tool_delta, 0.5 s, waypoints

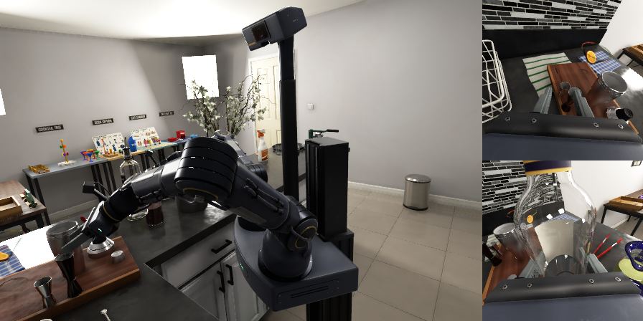R -487 335 983, -89 37 -26, -28 1 96, 73. L -468 334 593, -84 52 -15, -25 -12 96, 42. Base. Camera 1466, -2 25 97, 100 8 0

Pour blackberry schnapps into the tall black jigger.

R501500499500500500490 L438535519503488514500 B500500500
